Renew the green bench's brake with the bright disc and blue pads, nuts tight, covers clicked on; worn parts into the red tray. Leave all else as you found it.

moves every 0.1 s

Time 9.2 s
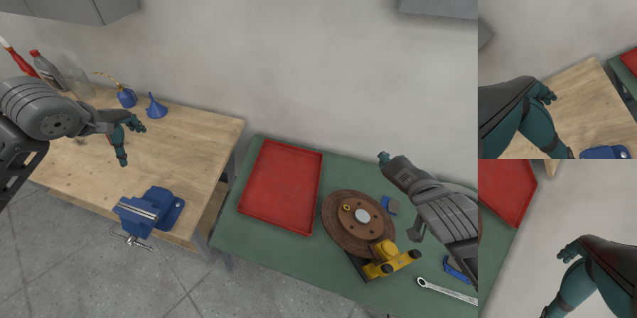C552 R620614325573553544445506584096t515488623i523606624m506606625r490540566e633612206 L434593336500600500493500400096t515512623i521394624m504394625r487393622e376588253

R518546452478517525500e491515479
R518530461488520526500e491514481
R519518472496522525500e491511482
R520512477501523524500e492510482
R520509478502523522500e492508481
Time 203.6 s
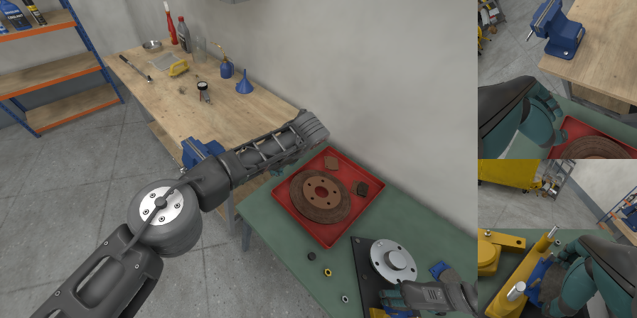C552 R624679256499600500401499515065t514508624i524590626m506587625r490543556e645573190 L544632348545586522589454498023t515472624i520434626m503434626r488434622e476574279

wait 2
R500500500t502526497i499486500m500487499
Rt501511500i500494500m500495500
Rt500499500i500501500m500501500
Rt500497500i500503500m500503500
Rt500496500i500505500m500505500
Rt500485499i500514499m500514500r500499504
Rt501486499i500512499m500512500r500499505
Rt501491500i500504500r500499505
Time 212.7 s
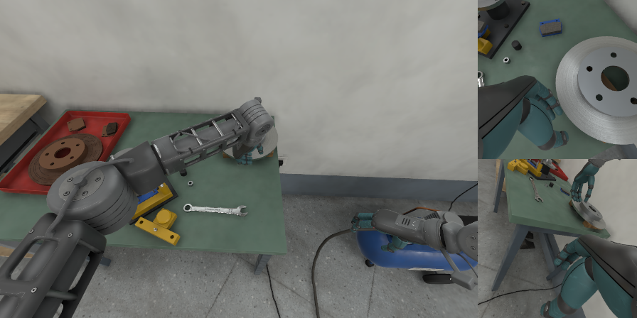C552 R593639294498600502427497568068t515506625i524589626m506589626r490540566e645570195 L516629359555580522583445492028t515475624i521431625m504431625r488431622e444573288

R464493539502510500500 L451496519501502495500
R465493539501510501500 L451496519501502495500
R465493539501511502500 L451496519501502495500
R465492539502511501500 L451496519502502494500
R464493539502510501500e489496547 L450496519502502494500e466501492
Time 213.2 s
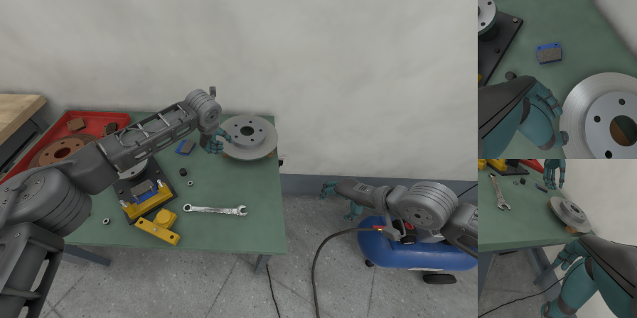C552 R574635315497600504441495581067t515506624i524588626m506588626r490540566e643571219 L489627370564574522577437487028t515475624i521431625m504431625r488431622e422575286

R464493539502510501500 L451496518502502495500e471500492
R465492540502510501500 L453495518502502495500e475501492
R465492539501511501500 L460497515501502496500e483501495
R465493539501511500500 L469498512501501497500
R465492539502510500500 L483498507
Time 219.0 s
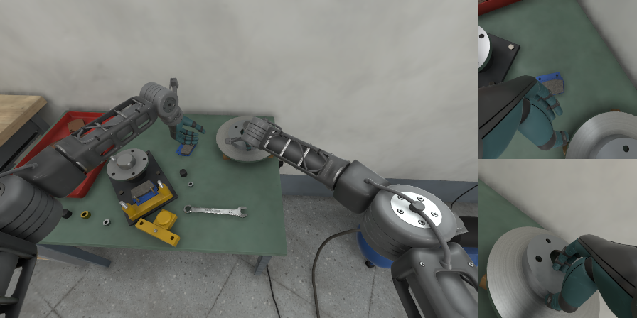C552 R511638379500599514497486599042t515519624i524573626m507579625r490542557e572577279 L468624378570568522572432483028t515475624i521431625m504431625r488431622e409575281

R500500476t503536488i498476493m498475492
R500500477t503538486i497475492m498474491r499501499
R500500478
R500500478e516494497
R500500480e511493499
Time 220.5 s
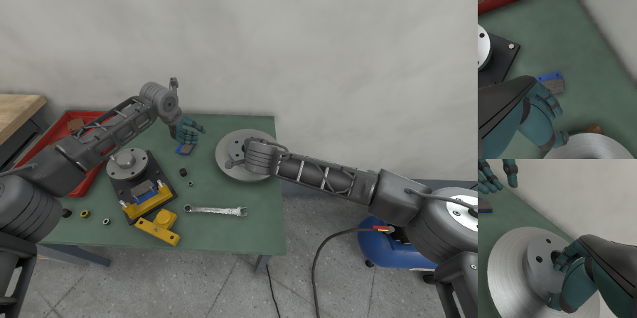C552 R512638357500599514497486599041t514520624i522573625m507578625r489543556e588574276 L468624378570568522572432483028t515475624i521431625m504431625r488431622e409575281

R500500474 L500501499
R500500474e512496496
R500500475e511496496
R500500479e508498497
R499500482t503529492i499481495m499480494e506497498
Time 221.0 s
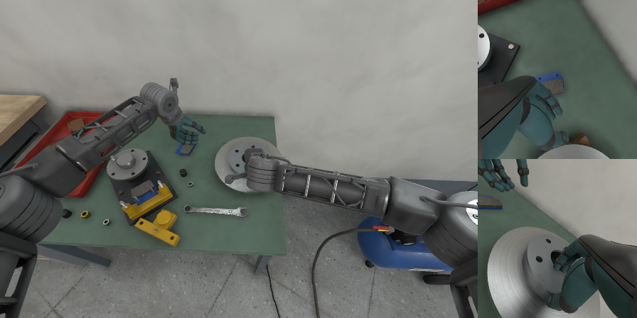C552 R512638346500599514497486599041t514520624i522573625m507579625r489543556e594574274 L468624378570568522572432483028t515475624i521431625m504431625r488431622e409575281

R499500488t501510499i500493499m500493499e503498499
Rt500499500i500501500m500501500
R499500495t500497500i500503500m500503500
Rt500495500i500504500m500504500
Rt500484499i500514499m500513499r500498504
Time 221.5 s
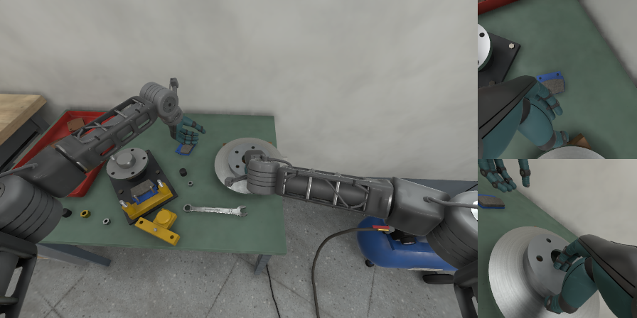C552 R512638344500599514497486599051t514515624i523579626m507584626r489543556e594573274 L468625378570568522572432483028t515475624i521431625m504431625r488431622e409575282

Rt501487500i501514499m499514499r500499505
Rt501492500i501511499m499508499r500500506
Rt501499500i501501500m499497500r501499506
Rt500501500m500493500
Ri500497500r500499503
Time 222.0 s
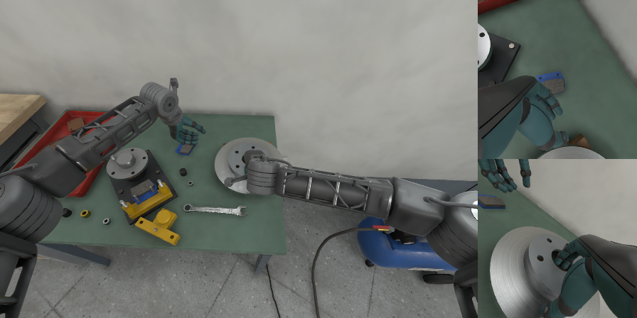C552 R512638344500599514496486599069t515505624i524590625m506590625r490540565e594573274 L468625378570568522572432483028t515475624i521431625m504431625r488431622e409575282

hold
Ri500499500r500500501
R500499500
R500491500
R500482500
R500479500
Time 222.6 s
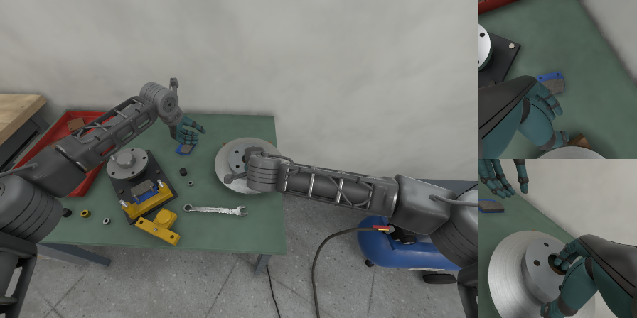C552 R512633344499599514496486599068t515505624i524588625m506589625r490540566e595571274 L468625378570568522572432483028t515475624i521431625m504431625r488431622e409575282

R500481500
R500489500
hold
R500500500
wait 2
Rt500498501i500503501m500501501r500500501
Rt500493501i499509501m499505501r500498514
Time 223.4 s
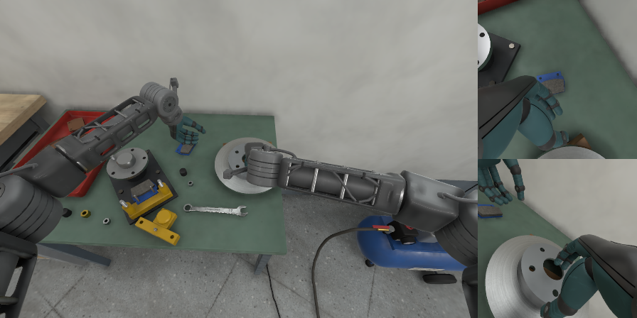C552 R512629344500599514496486599071t515504625i524591626m506590626r490540567e595569274 L468625378570568522572432483028t515475624i521431625m504431625r488431622e409575282

Rt500487500i498513500m499511501r499507538
Rt500486498i498513498m498515499r497544553
Ri498508498m498512499r498561540
Rm499507499r499551515
Rr500524500
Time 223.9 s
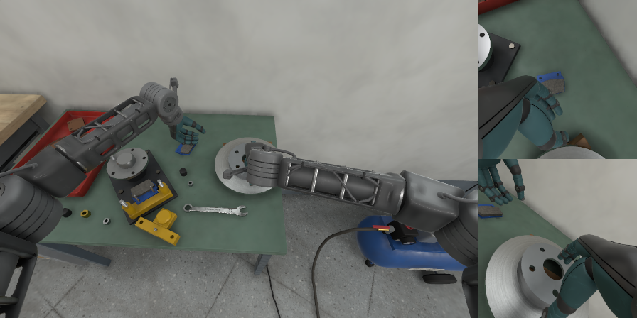C552 R512629344500599514496486599096t515489623i521606624m504606625r488597623e595569274 L468625378570568522572432483028t515475624i521431625m504431625r488431622e409575282

Rr500513498
hold
hold
R506499503496507502500t500512501i500490501m500492500r500494499 L507500492495502500500
R512499506492515503500t500517501i500484501m500487500r500488500 L515501483490504500500
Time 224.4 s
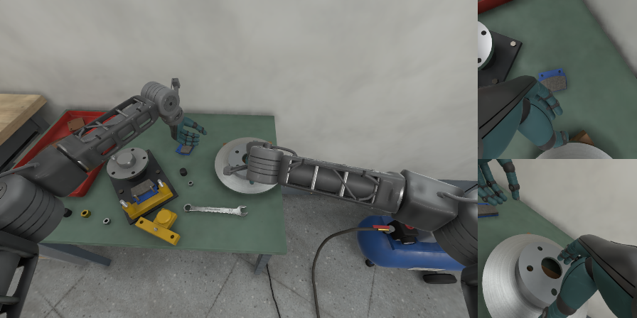C552 R514628345499599510504490599090t515495624i521599625m504602625r488602622e595569274 L470625375570569517571431486028t515475624i521431625m504431625r488431622e410575282

R517498509489521504500t500515501i500486501m500488500r500489500e492497504 L522501476486505500500
R519498511487525506500t500513500i500488500m500488500r500488500e489497505 L524502472483505500500
R520497511486526506500t500514500i500488500m500488500r500489500 L520506478486504500500
R522498511485526506500t500513500i500489500m500488500r500489500 L512511487491503500500
R521498510486526506500t500511500i500488500m500488500r500488500 L505509494
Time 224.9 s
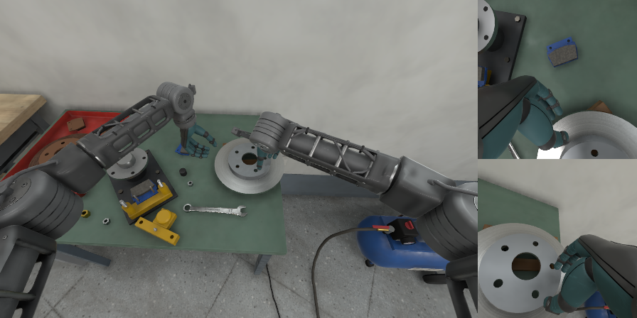C552 R524627350487598487548518586048t515517624i521579625m504582625r488583622e590569276 L479628364571571496571429496028t515475624i521431625m504431625r488431622e417576284

R522499510487527507500t500509500i500489500m500488500r500488500 L501503498
R522499510488527509500t500501500i500495500m500489500r500488500
R523499510490527511500t500502500i500496500m500495500r500495500
R523499509492526512500t500499500i500499500m500501500r500496500e502501500
R523499508493526513500t501511498i500493499m500499499
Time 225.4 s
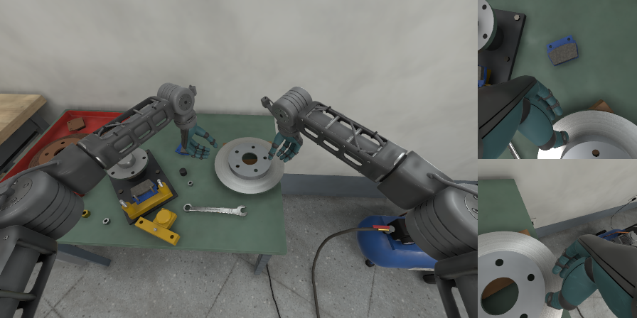C552 R535626355460589481576545547033t515522624i521570625m504572625r488571622e587571277 L479628364571571496571429496028t515475624i521431625m504431625r488431622e418576284

R523498508495526514500t500503500i500499500m500498500
R523499508495526514500t501510498i500494499m500496500
R523500507495526514500t500497501i500502501m500499501
R521501507495525514500i500502500
R516506505496520511500
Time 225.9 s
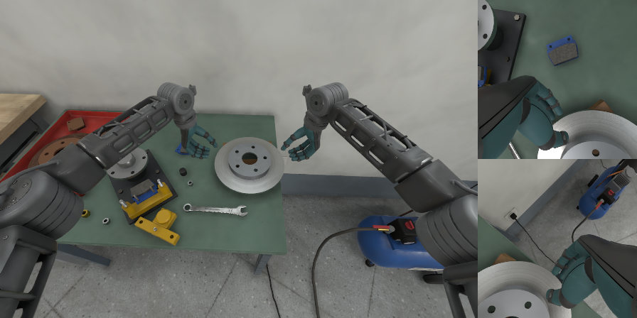C552 R546625360432574499574568504027t515526624i521568625m504569626r488570622e593575274 L479628364571571496571429496028t515475624i521431625m504431625r488431622e418576284

R511510503497513507500
R505507501499506503500i500501500
R501503501500502501500
hold
R500500500
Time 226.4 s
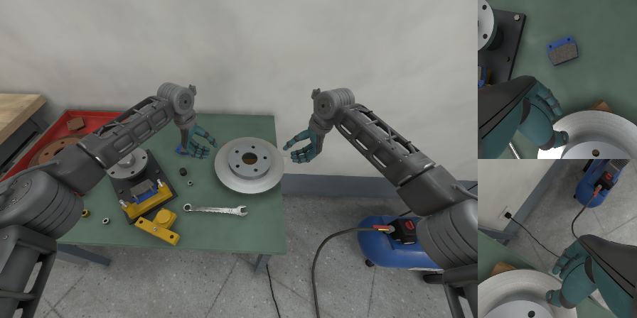C552 R547628360429570504570571496029t515525625i521569625m504569626r488570622e595578274 L479628364571571496571429496028t515475624i521431625m504431625r488431622e418576284

R500501500 L501502500
R497512501 L503512501500501500500
R494523503 L506523503
R494529503 L505528502500501500500e510509502
R495528501 L504527501
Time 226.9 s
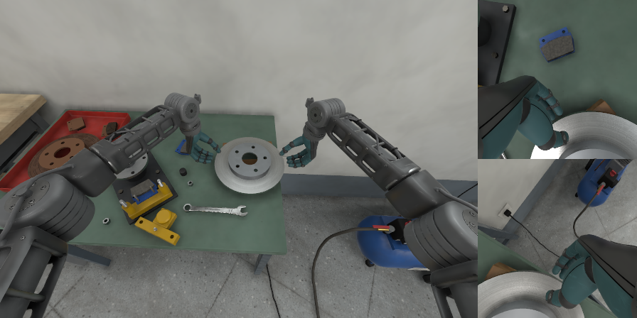C552 R545638361429571503570571497029t515525625i521569625m504569626r488570622e592581274 L481638364571571495570429495028t515475624i521431625m504431625r488431622e421579285

R494522501 L505521500
R492515501 L508515499
R489507501 L511507499
R488502501 L512502500
L508500500
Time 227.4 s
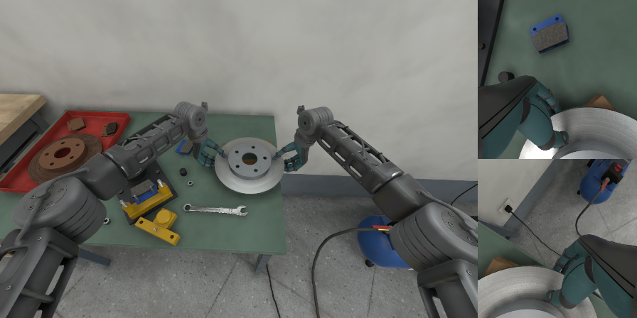C552 R540643362429570503570571497029t515525625i521569625m504569626r488570622e588585275 L486643364571571495570429495028t515475624i521431625m504431625r488431622e425582285

R498500500
R500500500
Rt500506500i500496500m500494500r500494500 Lt500495500i500503500m500504500r500506500
L500499500
Rt500506500i500496500m500494500r500497500 Lm500504500r500501500
Rt500505500i500501500m500494500r500501499 L501499500t500496500i500498500m500504500r500499499
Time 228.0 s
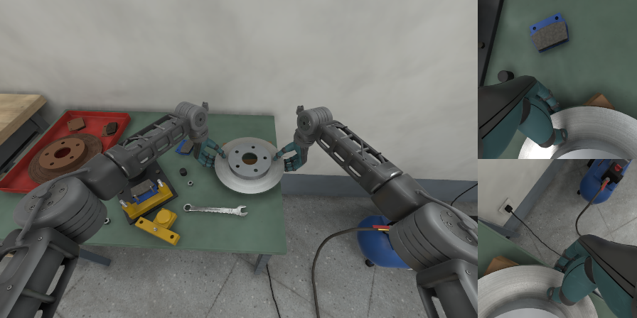C552 R540644362429571503570571497019t515531625i521566625m504564626r488566622e588585275 L486643364571571495570429495021t515470624i521433625m504434625r487433623e425582285

Rt500505500m500494499r500501499 Lm500499500
Rt500501500i500498500m500498499r500498499 Lt500497500m500499500
Rt502518493i500488497m500494496r500496499 Lt500496500
Rt504535482i499478492m501488494r500494498 Li500499500
Rt507544472i499472488m501483492r501492498 Lt500496500
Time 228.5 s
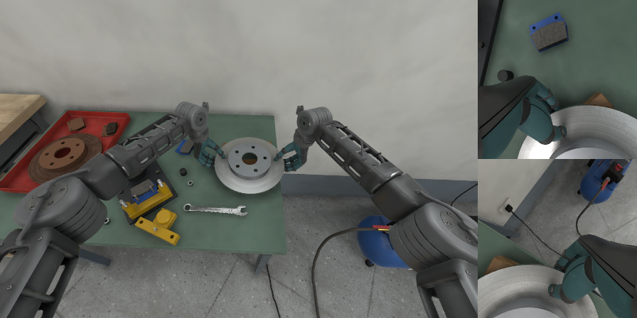C552 R540644362429570504570571497012t515536623i521564625m504562626r487567621e588585275 L487643364571570495570429495019t515466624i521431625m504434625r487431622e425582285

Rt506541474r501491497 Lt501492497i499504499m500503499r500502499
Rt506540475i500473488m500482491 Lt503474489i499515496m500509497r500505499
Rt507539476 Lt506460477i499524492m500514494r501507498
Rt507538476 Lt507460474i499525490m501515493r501509497
Lt507460474i499525490m501516493
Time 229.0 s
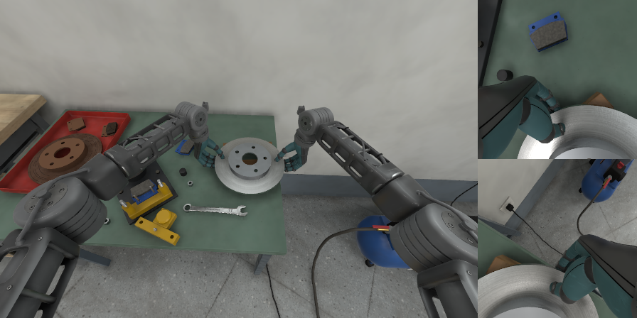C552 R540643362428569504569572497009t515539622i519563624m503562626r488566621e588585275 L487643364571570495570428495011t515461623i521434624m504435625r488432622e425582285

hold
hold
Lt506461475
R500498500 L499499500500500503500
R500493500 L499494500
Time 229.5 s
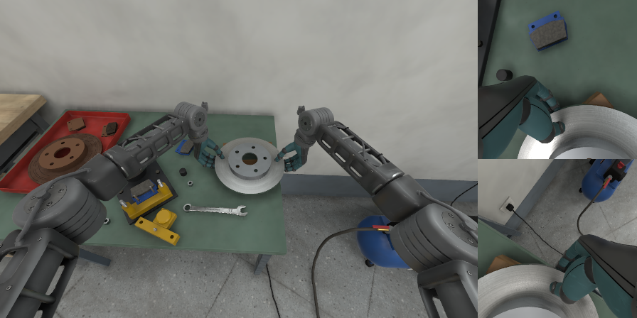C552 R540643362428569504569572497009t515539622i519564624m503562626r488566621e588585275 L487643364572569495569428495009t515460622i521435624m505436625r488432621e425583285

R500487500 L499487500
R500479501t506537477m502481490 L499480501
R501472504t507538476m502483492r501493498e501484503 L500473505t506464477i499526490m500518492r500510497
R503467507e500483504 L500470508t507463475i499526490m500516493r500509497
R503468506e499485504 L499468506
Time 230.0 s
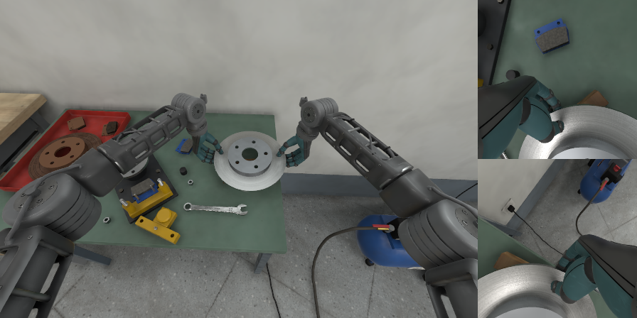C552 R540634362428569504569572497007t514541621i519564625m503563627r488569622e590581275 L487634364572569496569428495009t515457622i524433625m504434626r488429622e424579286

R502473504e497487504 L498471503
R501477502e498488502 L498475502
R502476503e497487504 L499476504
R502475504e497487503 L500475504t507465477i496527489m500518492
R502475504e497488502 L500475504
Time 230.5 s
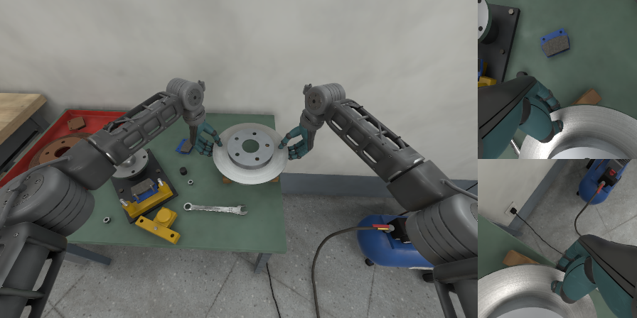C552 R540624362428569504569572497007t514541621i519565625m503563627r488569622e591577276 L487624364572569496569428495008t513456621i519433625m503433626r487428622e423575286

R501476503e495488504 L499475503
R501477503e495488503 L499477503
R501476503e495487504 L499476503
R501476503499500496500e494489502 L499477504
R501478503e494488502 L499479503
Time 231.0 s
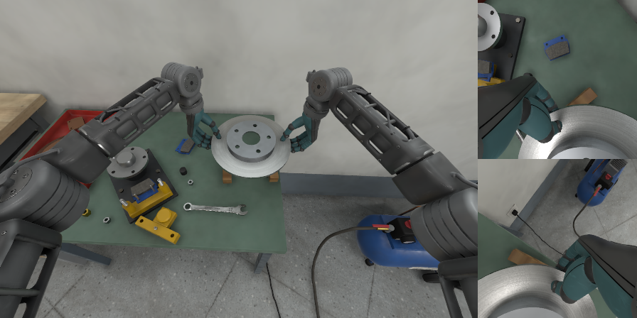C552 R540614361428570503569572497007t514542621i519565625m503563627r488569623e590572276 L487614364572569496569428494008t512455621i517432625m502433626r486428622e423570286

R501485503e495491501 L499485503
Re497495501
hold
hold
hold
hold
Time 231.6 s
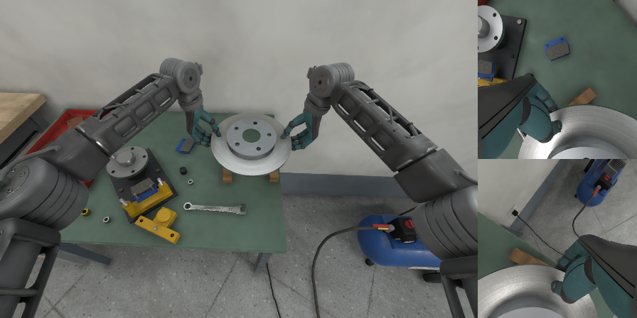C552 R540612361428569503569572497007t514542621i519565625m503564627r488569623e590571277 L487612364572569495569428494007t512455621i517432625m502433626r486428622e423569287

R502493504 L499494504
R501493506 L499493506
R501492506499501496500
hold
R502494503 L500494503
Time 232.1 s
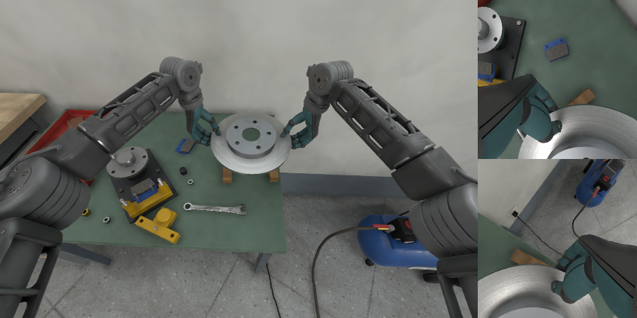C552 R540612362429570503570571497007t514542621i519565625m503564627r488569623e588570277 L487612365572569495569428494008t512455621i517432625m502433626r487428622e424569287

hold
hold
B500505505
B500517515
R497494503499500497500 B499531527
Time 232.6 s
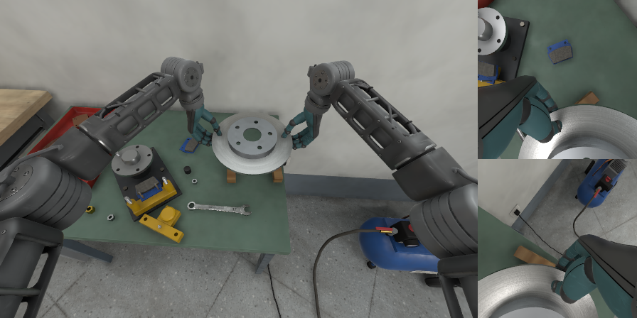C552 R541612362429570504570571496007t514542621i519566625m503564627r488570623e590570276 L488612364572569495569427494007t512455621i517432625m502433626r487428622e426569288

B499544539
B501554548
B504559552
B506559552
B507555548
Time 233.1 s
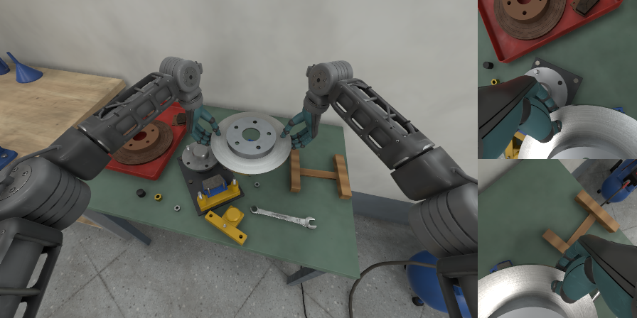C552 R539612363429570503570571497008t514542621i519566625m503564627r488570623e593570275 L487611365572569496569428494007t512455621i517432625m502433626r487428622e429569287

B508546542
B507535532
B505522520
hold
hold
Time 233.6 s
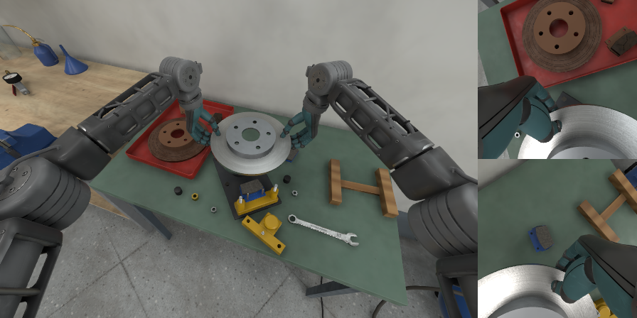C552 R539612362429570503570571497008t514542621i519566625m503564627r488570623e588570277 L486611365572569496569428494007t512455620i517432625m502433626r487428622e424569287

hold
hold
R498494503499500497500
R498494504
hold
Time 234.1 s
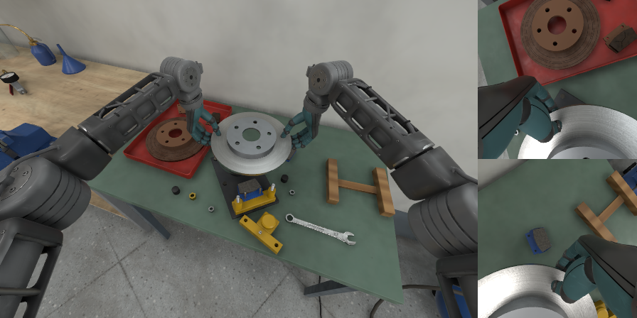C552 R539612362429570503570571496008t514542621i519566625m503564627r488570623e588570277 L487612365572569496569428494007t512455620i517432625m502433626r487428622e424569287

hold
hold
L498494503499500504500
R499495503499500498500 L496495503500500501500
R491500501499501497500 L489499502
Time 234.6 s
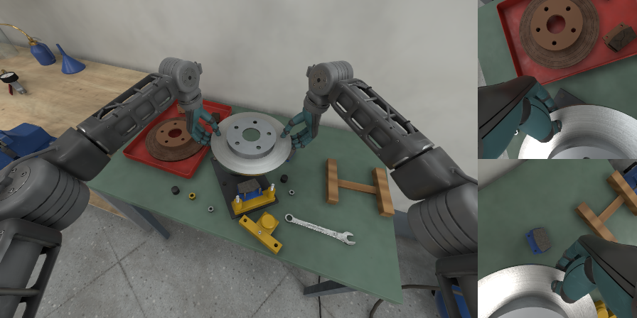C552 R539612362428570503570572496007t514542621i519565625m503564627r488570623e588570277 L486612365573568496568427494007t512454620i517432625m502433626r487428622e423569287

R482506499 L479506501
R473513498499501497500 L471512500
R473517498 L471516500500501503500
R483517499 L481518501
R496515502 L494515502
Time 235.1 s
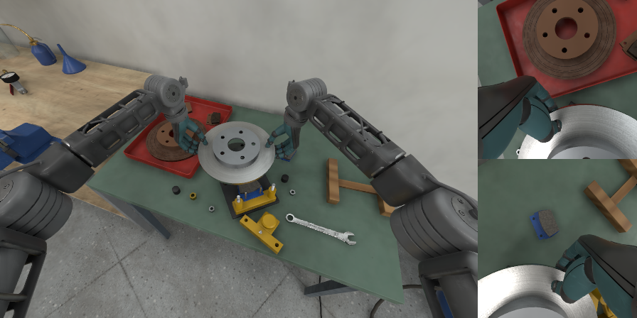C552 R527623360429570504570571495007t514542621i519565625m503564627r488570623e584575278 L475623363573568495568427493007t512454620i517432625m502433627r487428622e414574284

R504506503 L501506503
L501497504
R501493504
L497493504499499504500
hold
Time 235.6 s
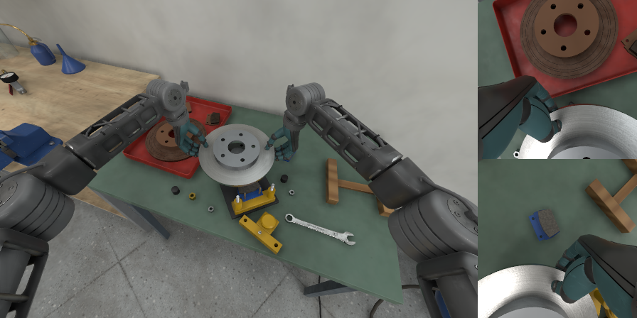C552 R528625360429570504570571496008t514542621i519566625m503564627r488570623e584577278 L475624363573568495568427493007t512454620i517432625m502433627r487428622e414576284

hold
hold
hold
R502494503 L499494504
L500494504
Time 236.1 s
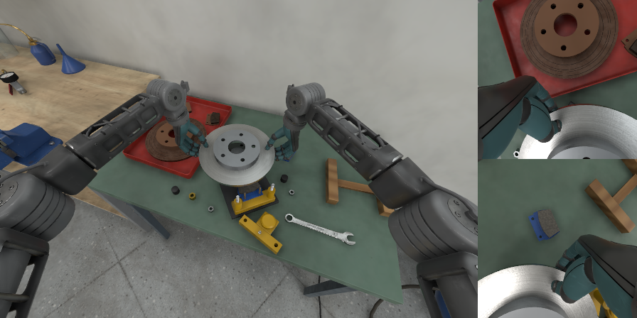C552 R528625360429570504570571495007t514542621i519565625m503564627r488570623e584577278 L475624363573568495568427493007t512454620i517432625m502433627r487428622e414576284

hold
R502493503
hold
hold
R501498503498500497500 L499498503497500503500
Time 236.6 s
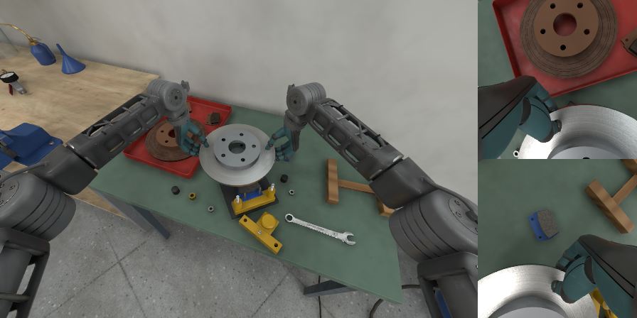C552 R528625360429570504570571495007t514542621i519565625m503564627r488570623e584577278 L476625363573568495568427493007t512454620i517432625m502433627r487428622e414576284

R502505503495500497500 L499504503494500504500
R502508503494500497500 L500508503494499504500
R502506503 L499506503
R501504503 L499504503
R501503503 L499503504499500504500
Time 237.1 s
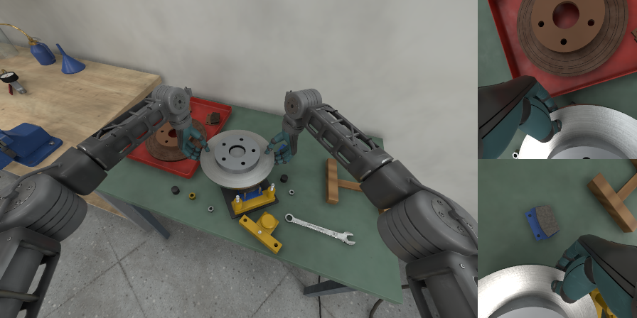C552 R528631360429570500570571492007t514542621i519566625m503564627r488570623e580579278 L476631363573568491568427498007t512454620i517432625m502433627r487428622e418578285

R501501503 L499500504i503528489m502517492r501509497
hold
hold
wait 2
R502496503 L499497503
R502498503 L499500503500500503500
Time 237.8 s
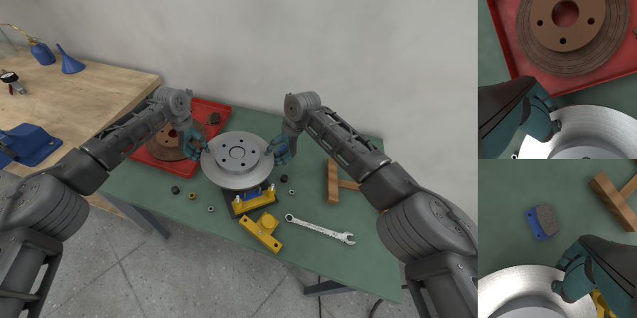C552 R528633360429570500570571492007t514542621i519566625m503564627r488570623e580580278 L476632363572569491569427498007t512454620i516431625m503433627r487428622e418579285

R502500503 L499501503
R502500503 L499500504
L499497504
hold
hold
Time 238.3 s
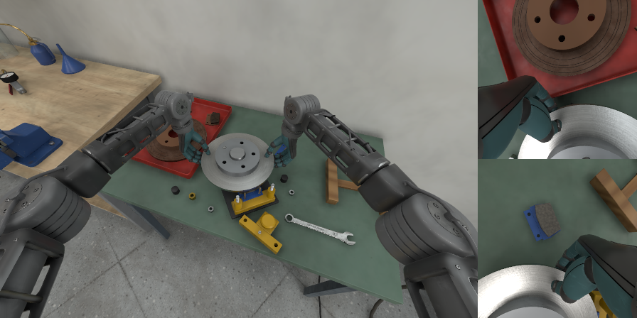C552 R529635360429570500570571492007t514542621i519566625m503564627r488570623e580581278 L476634363572568491568427497007t512454620i516431625m503433627r487428622e418580285

R501494504
hold
hold
R502496503 L499496504e502497500
R502499503e501499499 L499499504e502498500
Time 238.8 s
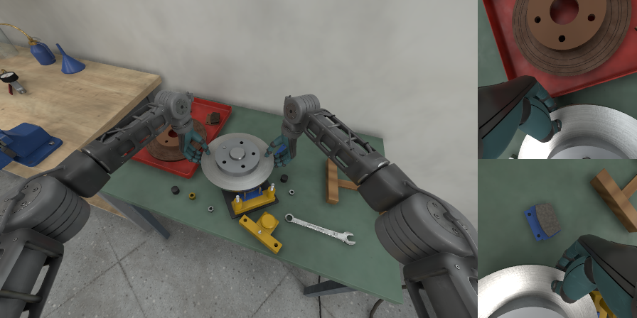C552 R529634360429570500570571492007t514542621i519566625m503564627r488570623e580581278 L476634363572568491568427497007t512454620i516431625m503433627r487428622e418579285

R502500503e499497499 L499500504e503499499
R502498504e497497499 L499499504e504498499
R501500504e496498498 L498500504e504497499
R501501504e496499498 L498502504e505499499
Re497498500 Le504499500
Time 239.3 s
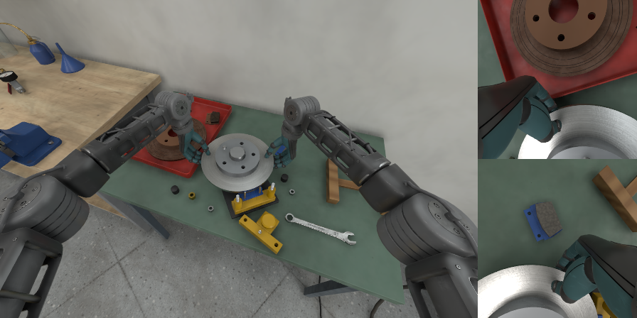C552 R529636360428570500569572492008t513542621i519566625m503564627r488570623e581581278 L476635363573568491568427497007t512454620i516432625m503433627r487428622e418579285

Re497499500 Le503500500
Re497498500 Le503499500
Re497498500 Le503499500
hold
hold
R501505503500500499500t506528484i501478492m501486493r500493498 L499507503500500501500t508474485i503522493m502513495r501506498
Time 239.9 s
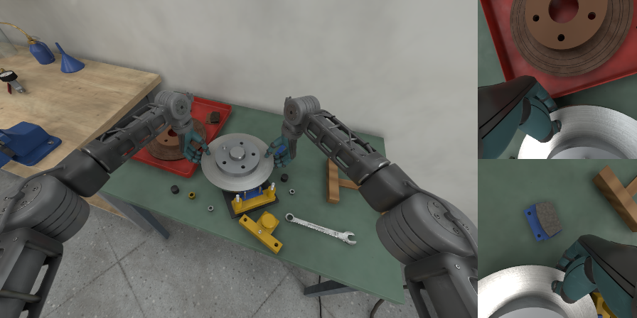C552 R529636360428569500569572492007t513542621i519565625m503564627r487570623e580581278 L476635363573568491568427497007t511454620i516432625m503433626r486428622e418579285

R503505503t502510496i501492498m500495498r500497499 L498507503t503490496i502507499m501505499r500502500
R504504502t500499500i500501500m500501500r500501500 L497506502500500503500t501501500i500499500m500499500r500498500
R505503502t500498500i499504500m500504500r500504500 L496506503t500502500i499496500m499496500r500496500
R507503501t501497500i499505500m500506500r500506500 L494505502t501502500i499496500m499495500r500496500
R508504499m500504500 L493505499m500497500r500499500
